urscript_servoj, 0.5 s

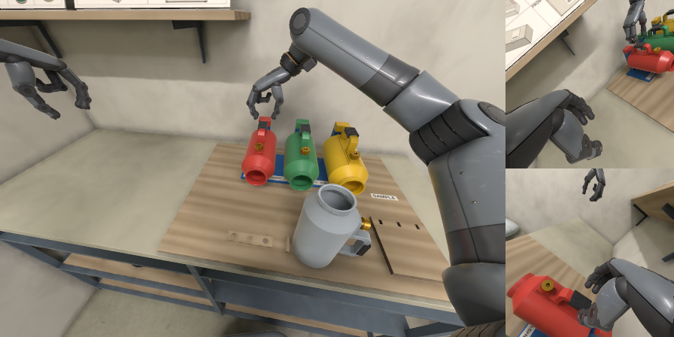R joints 90 52 -57 73 115 -80 -31, 651 -90 256, -1 1 -100, 25 97 1, 39, tips 16 19 123, 26 74 125, 6 75 124, -13 40 66. L joints 53 91 -13 101 103 -88 6, 540 365 338, 0 0 -100, -91 42 0, 39, tips 17 -19 123, 26 -74 124, 6 -75 124, -13 -40 67. Torso joints 544. Base. Head -5 41. Camera 135 -6 486, 75 -6 -66, -9 -100 0
servoj([1.5718, 0.9051, -0.9871, 1.2741, 2.0001, -1.3895, -0.5486]) # right
rq_move(151) # right
set_thumb([0.016, 0.019, 0.123]) # right
set_index([0.026, 0.074, 0.125]) # right
set_middle([0.006, 0.075, 0.124]) # right
set_ring([-0.013, 0.040, 0.066]) # right
servoj([0.9278, 1.5931, -0.2274, 1.7682, 1.7999, -1.5301, 0.0998]) # left
rq_move(151) # left
set_thumb([0.017, -0.019, 0.123]) # left
set_index([0.026, -0.074, 0.124]) # left
set_middle([0.006, -0.075, 0.124]) # left
set_ring([-0.013, -0.040, 0.067]) # left
set_torso([0.544])
set_base([0.000, 0.000, 0.0000])
set_head([-0.0860, 0.7207])

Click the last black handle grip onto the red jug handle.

servoj([1.5406, 1.1922, -0.9849, 1.5072, 1.9766, -1.3264, -0.2944]) # right
set_thumb([0.017, 0.019, 0.123]) # right
set_index([0.026, 0.075, 0.125]) # right
servoj([0.9187, 1.5970, -0.2245, 1.7719, 1.8018, -1.5237, 0.0988]) # left
set_thumb([0.016, -0.019, 0.123]) # left
set_middle([0.006, -0.074, 0.124]) # left
set_ring([-0.013, -0.040, 0.066]) # left
set_torso([0.545])
set_base([0.000, 0.000, -0.0003])
set_head([-0.0845, 0.7209])
